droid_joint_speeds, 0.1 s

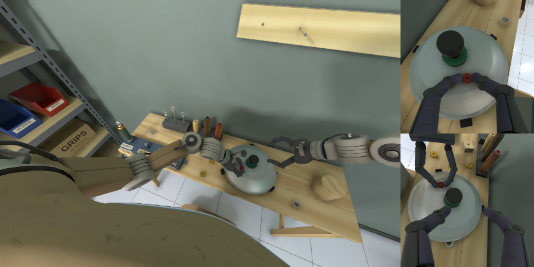R joints 74 45 -91 92 -42 7 124, 455 -158 180, 19 61 -77, 95 8 30, 58, tips 0 -38 146, 0 37 146. L joints 25 2 -40 79 -47 -43 114, 390 -66 85, 25 -61 -75, -93 -38 0, 14, tips 0 16 146, 0 -15 147. Torso joints 578. Base. Head 21 53. Camera 87 25 680, 56 21 -80, 35 -94 0

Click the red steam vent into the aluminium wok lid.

[0.00, 0.00, 0.00, 0.00, 0.00, 0.00, 0.00, 0.54, 0.000, 0.000, 0.000, 0.000, 0.000, 0.000, 0.00, 0.00, 0.00, 0.00, 0.00, 0.00, 0.00, 1.00, 0.000, -0.013, -0.009, 0.000, 0.020, -0.015, 0.000, 0.000, 0.000, 0.00, 0.00, 0.00]
